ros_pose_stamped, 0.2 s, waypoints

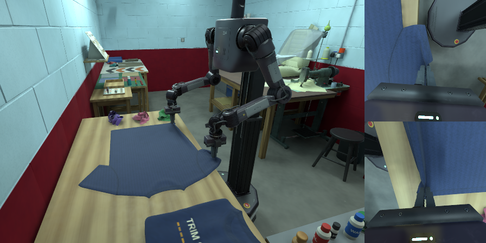R 366 -239 823, 0 0 -100, 100 -3 0, 4. L 263 249 823, 0 0 -100, -100 3 0, 3. Base. Camera 716 1086 1463, -28 -86 -42, -95 31 0
right_pose: {position: {x: 0.3660, y: -0.2388, z: 0.8233}, orientation: {x: -0.716, y: -0.698, z: 0.001, w: 0.000}}
right_gripper: {position: 0.0038}
left_pose: {position: {x: 0.2628, y: 0.2485, z: 0.8229}, orientation: {x: 0.697, y: -0.717, z: 0.001, w: 0.002}}
left_gripper: {position: 0.0032}
base: {forward: 0.0000, left: 0.0000, turn_left: 0.000}

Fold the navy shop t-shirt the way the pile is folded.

right_pose: {position: {x: 0.3314, y: -0.2380, z: 0.8233}, orientation: {x: -0.718, y: -0.696, z: 0.000, w: 0.003}}
right_gripper: {position: 0.0000}
left_pose: {position: {x: 0.2281, y: 0.2489, z: 0.8233}, orientation: {x: 0.699, y: -0.715, z: -0.001, w: 0.002}}
left_gripper: {position: 0.0003}
base: {forward: -0.0002, left: -0.0003, turn_left: 0.000}
